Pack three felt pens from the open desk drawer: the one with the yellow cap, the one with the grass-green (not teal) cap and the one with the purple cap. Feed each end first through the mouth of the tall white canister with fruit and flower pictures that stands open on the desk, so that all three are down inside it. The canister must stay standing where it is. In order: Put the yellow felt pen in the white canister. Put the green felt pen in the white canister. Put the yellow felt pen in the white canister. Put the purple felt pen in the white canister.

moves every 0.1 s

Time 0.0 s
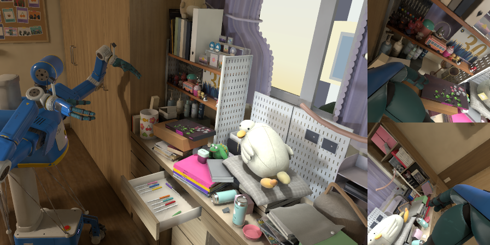C523 R410616541590516541540512409096t515488623i521606624m504606625e334658484 L431613683555532423435458437096t515512623i521394624m504394625e357649750

R499499500 L499499500
B501497500
B502490500
B504481500
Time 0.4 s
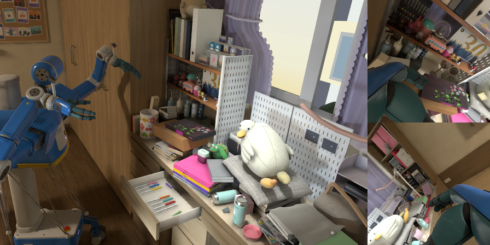C523 R410616540590517541540511409096t515488623i521606624m504606625e335658482 L432613683555532423435458437096t515512623i521394624m504394625e358649748

B507471500
R500501492 L500497492 B510461500
B511453501
B512447501
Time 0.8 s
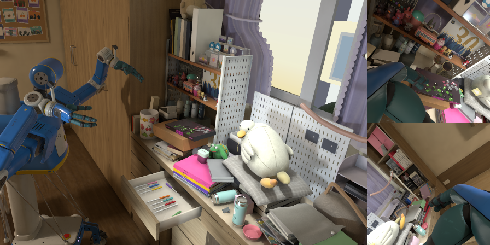C523 R416616521590517541540512409096t515488623i521606624m504606625e340659467 L438613664555532423435458437096t515512623i521394624m504394625e363649732

B514442500
B515438500
B516436500
B516434500
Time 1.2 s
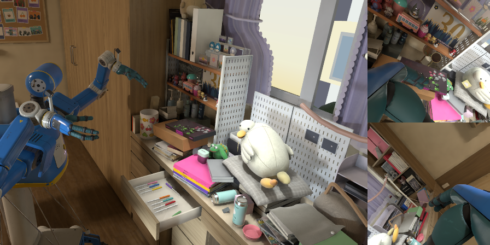C523 R425616495590517541540512409096t515488623i521606624m504606625e349658441 L447613637555532423435458437096t515512623i521394624m504394625e372649707

B516434500
B516435501
B515439501
B513443500
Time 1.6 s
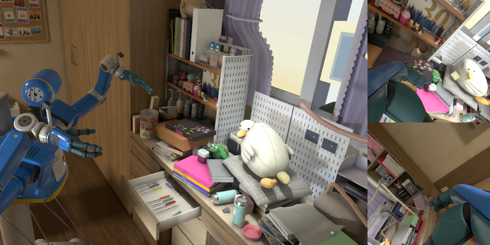C523 R434617467589517542540512409096t515488623i521606624m504606625e358658414 L456613610555532423435458436096t515512623i521394624m504394625e380649680

B512448500
B511455500
B509464500
B506474500
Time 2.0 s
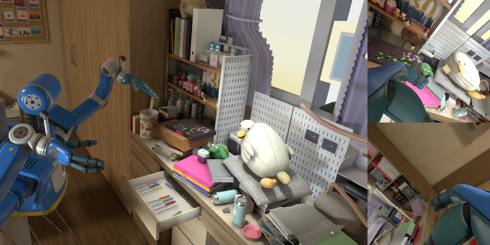C523 R440617449589516542540512409096t515488623i521606624m504606625e365657395 L462613592555533423435458436096t515512623i521394624m504394625e386649661

B504483500
B502492500
hold
hold
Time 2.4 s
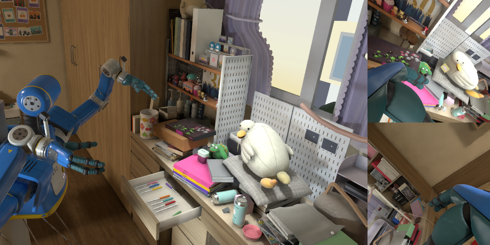C523 R441616448589516542540512409096t515488623i521606624m504606625e366657391 L462613590555532423435458436096t515512623i521394624m504394625e388650657

hold
hold
hold
hold
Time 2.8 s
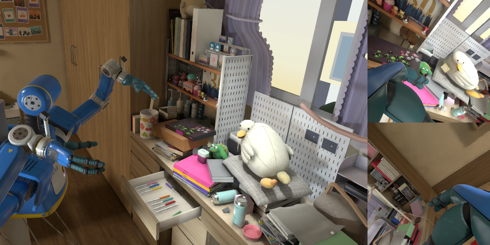C523 R441616447589517542540512409096t515488623i521606624m504606625e366658391 L463613590555532423435458436096t515512623i521394624m504394625e388649656

hold
hold
hold
R499496500 L499496500
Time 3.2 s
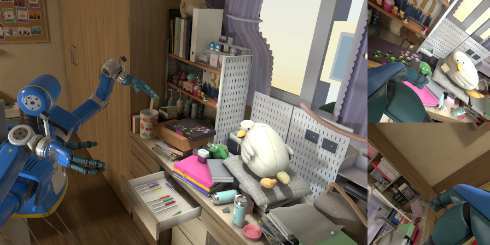C523 R441616447589517542540512409096t515488623i521606624m504606625e366658391 L462613590555532423435458436096t515512623i521394624m504394625e388649656

R499490500e500491500 L499490500e500491500
R499483500e500484500 L499483500e499484500
R498477500e501479500 L498477500e501480499
R498476500e501478500 L498476500e503479499
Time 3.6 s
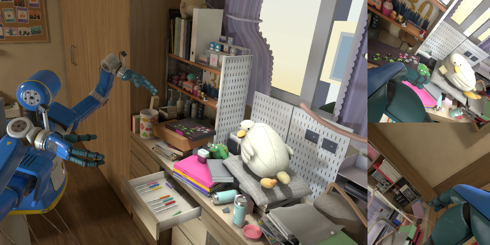C523 R441609447589516542540512409096t515488623i521606624m504606625e366652391 L462605590555532423435458436096t515512623i521394624m504394625e388643656

R499474500e501476500 L499475500e502477499
R499476500e500477500 L499476500e500478500
R498478501e500479500 L499478500e500479500
R498481501e500481500 L498480500e500481500
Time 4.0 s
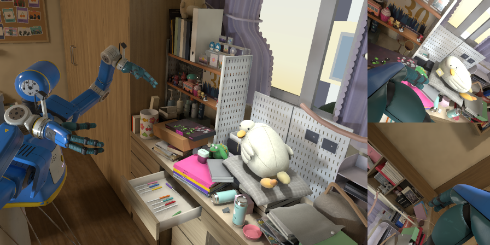C523 R441599448589517542540512409096t515488623i521606624m504606625e367642391 L462596590555532423435458436096t515512623i521394624m504394625e389634656

R499479500e500480500 L498479500e500480500
R499478500e500480500 L499478500e500480500
R499481500e500482500 L499481500e500482500
R499482500e500483500 L499482500e500483500
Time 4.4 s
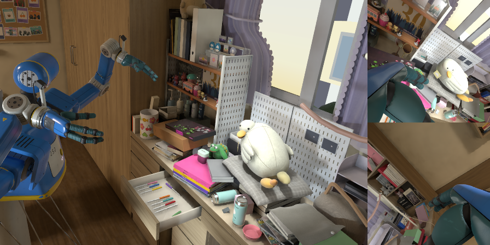C523 R441591447589517542540512409096t515488623i521606624m504606625e367634391 L462588590555532423435458436096t515512623i521394624m504394625e389626656

R499480500e500482500 L499480500e501482500
R498480500e500481500 L499480501e500482500
R498481500e500482500 L498481501e500482501
R498480500e499480500 L498480500e499480501
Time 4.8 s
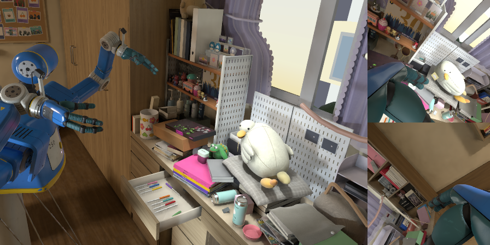C523 R441583447589517542540512409096t515488623i521606624m504606625e367626391 L462580590555532423435458436096t515512623i521394624m504394625e389618656

R499480500e498480500 L499480499e498479501
R499485500e498485500 L499485500e498484501
R499492500 L498492500e499492501
hold
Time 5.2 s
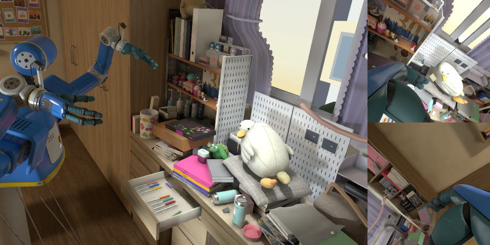C523 R441579447589517542540512409096t515488623i521606624m504606625e366620391 L462575590555532423435458436096t515512623i521394624m504394625e388611656

hold
hold
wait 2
R498498500 Lm500503500
Li498500500m500520498
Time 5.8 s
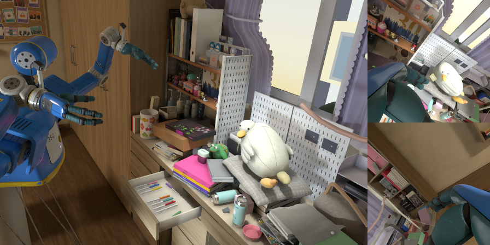C523 R441579447589517542540512409096t515488623i521606624m504606625e366620391 L462575590555532423435458436096t515512623i521394624m504396625e388612656

Li496500500m500547483
Li495500500m502556459
Lm502540454
Li498500500m502517466
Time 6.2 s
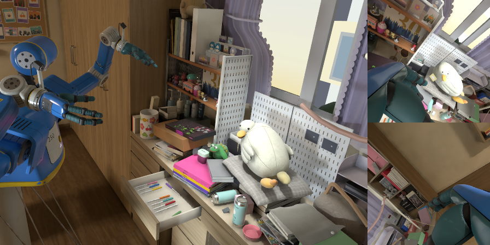C523 R441579447589517542540512409096t515488623i521606624m504606625e366620391 L462575590555532423435458436072t515512623i516396624m506455583e388612656

hold
Lm500501495
Lt500498501i499502501
L499503500502502499500t500488501i499511501
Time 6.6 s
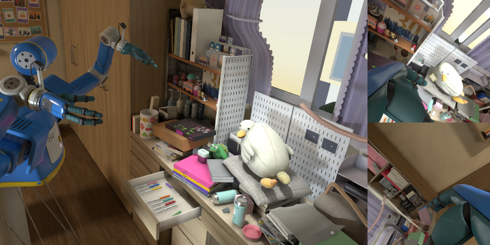C523 R441579447589517542540512409096t515488623i521606624m504606625e366620391 L462575590555532423435458436070t515511623i515396624m506457574e388611656

L500510500505504498500i500511501
L501519500507507498500t500488501i500514501
L501525499509509497500t500492499i500512500
L501532498512511496500t500494499i500512500
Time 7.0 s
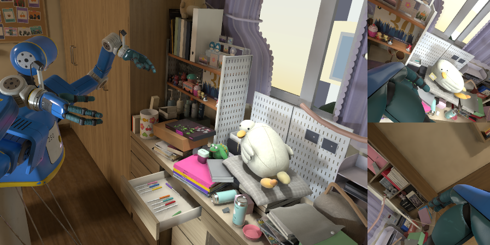C523 R441579447589517542540512409096t515488623i521606624m504606625e366620391 L463585590548539421427468440046t515497625i515414626m506457574e386617658

L501535498513513496500t500491500i500511500
L501538497513513496500t500489500i500512500
L501539497514513495500t500490500i500512500
L501540497514513495500t500491500i500512500
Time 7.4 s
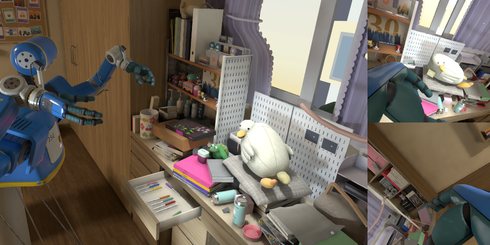C523 R441579447589517542540512409096t515488623i521606624m504606625e366620391 L464602589536552423414485450028t515486625i515428626m506457574e383628659

L501541497514513496500t500491500i500506500
L501542497514513496500t500491500i500506500
L500542496514513495500t500489500i500504500
L500540497513513495500t500495499i500507499
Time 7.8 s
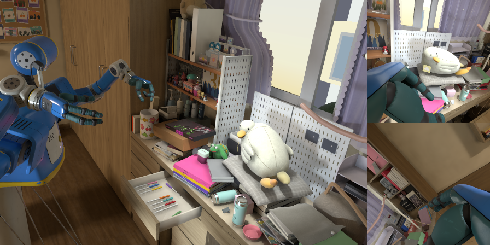C523 R441579447589517542540512409096t515488623i521606624m504606625e366620391 L464621587526565429406500466014t515475625i515435626m506457574e379639659

L500540497513513496500t500498500i500502500
L500538497514513496500t501493498i501507498
L500537497514513496500t502481495i503517494m500500497
L500536497514513495500t500499500i499500500m500499500
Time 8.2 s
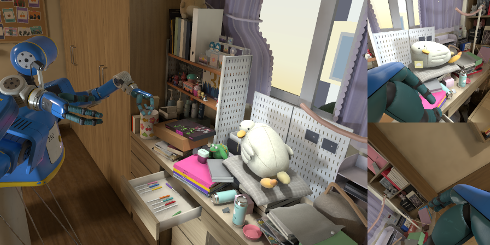C523 R441579447589517542540512409096t515488623i521606624m504606625e366620391 L464638587517577439402511486000t516463622i517447622m506457573e376647659

L500534497513513495500t500496499i500503499m500500499
L499533498514513496500t499508502i498489503m500500502
L499533498514513496500
L499531498513513496500
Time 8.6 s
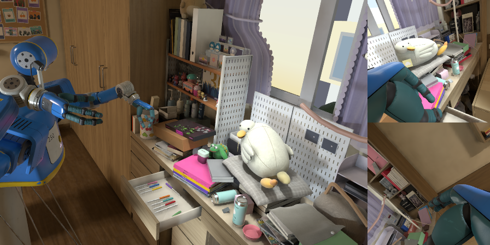C523 R441579447589517542540512409096t515488623i521606624m504606625e366620391 L464654586512587453402519509006t516469624i516439625m506456574e374651658

L499530498513513495500
L498529498514513495500
L497529498514513496500
L497531499514513496500
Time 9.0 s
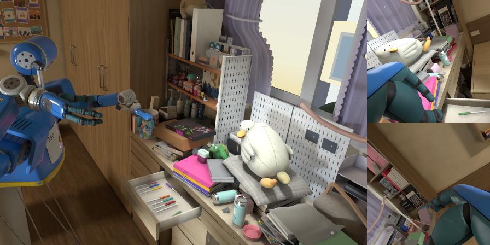C523 R441579447589517542540512409096t515488623i521606624m504606625e366620391 L464667586511594469408521532008t515470624i516437625m506456574e373653657

L497536499513513495500
L496541500513512495500
L495544501513512495500
L494543503514513496500
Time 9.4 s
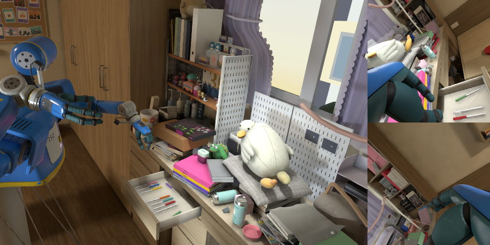C523 R441579447589517542540512409096t515488623i521606624m504606625e366620391 L462686587514598485417520552008t515470624i516437625m506456574e371657656

L493540503514513496500
L491537504514513496500
L491535505513513495500
L491531506513513495500
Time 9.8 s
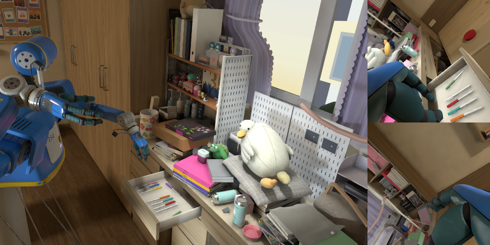C523 R441579447589517542540512409096t515488623i521606624m504606625e366620391 L459702589520598502430512571008t515470624i516437625m506456574e369659656

L491527505514513495500
L493522504514512496500
L494520503513512496500
L495524503509509497500
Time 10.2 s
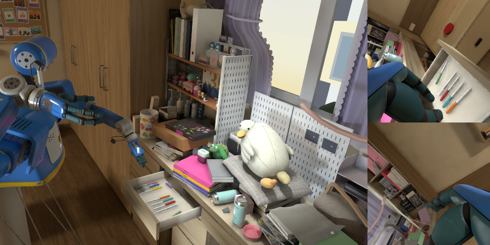C523 R441579447589517542540512409096t515488623i521606624m504606625e366620391 L457712592528595516445502583008t515470624i516437625m506456574e368659656

L494531504505505498500
L494535504
L495533504
L497527503
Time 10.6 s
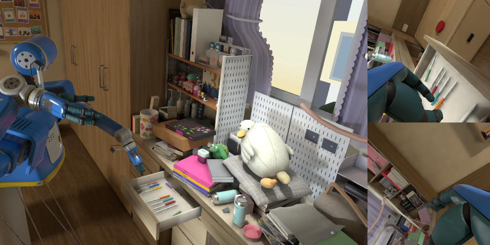C523 R441579447589517542540512409096t515488623i521606624m504606625e366620391 L455726593529594518447500585008t515470624i516437625m506456574e366664654

L498523501
L499514500
hold
L499499500
hold
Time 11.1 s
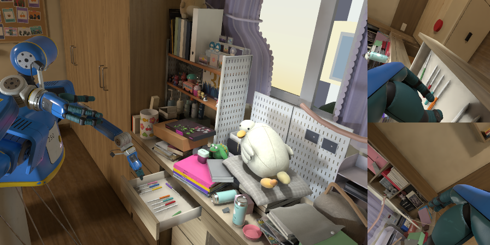C523 R441579447589517542540512409096t515488623i521606624m504606625e366620391 L455732593529594518447500585008t515470624i516437625m506456574e365667652

hold
hold
hold
L499497500
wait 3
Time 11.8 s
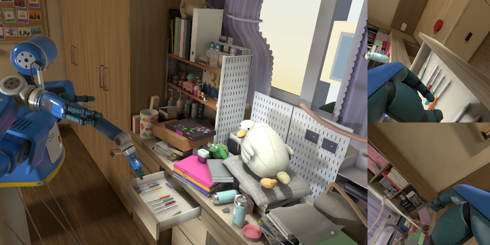C523 R441579447589517542540512409096t515488623i521606624m504606625e366620391 L455731593529594518447500585008t515470624i516437625m506456574e365667652

L500508501
L501517501
L502524501
L503526501
